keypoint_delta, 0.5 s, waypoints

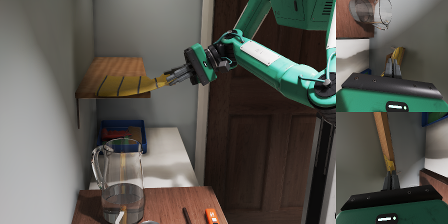R 5 252 1256, -96 27 -8, 27 96 3, 2. L 15 228 1053, -87 49 -9, -49 -87 -5, 2. Base. Camera 618, 1 30 96, 100 -2 0

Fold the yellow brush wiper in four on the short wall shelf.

R481416500522566501540568503 L499456499509521502519526503 B500500500
